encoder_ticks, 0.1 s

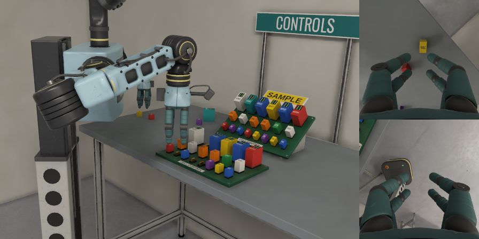R joints 100 102 -76 131 105 -109 128, 296 -384 223, 0 0 -100, -10 -99 0, 36, tips 18 -26 131, 19 26 131, -19 26 131, -19 -26 131. L joints 104 137 -104 120 -100 91 66, 181 551 66, 0 -1 -100, 15 99 -1, 29, tips 19 22 131, 19 -23 131, -19 -22 131, -19 22 131. Torso joints 707. Base. Camera 243 -1307 541, 6 96 -28, 100 -6 2
3190,3208,1182,3543,3239,804,3501,36,18,-26,131,19,26,131,-19,26,131,-19,-26,131,3228,3605,866,3414,907,3088,2796,29,19,22,131,19,-23,131,-19,-22,131,-19,22,131,707,0,0,2048

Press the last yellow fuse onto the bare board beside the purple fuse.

3190,3207,1183,3543,3240,803,3501,36,18,-26,131,19,26,131,-19,26,131,-19,-26,131,3226,3612,839,3391,886,3060,2775,29,19,23,131,19,-22,131,-19,-22,131,-19,22,131,706,0,0,2048
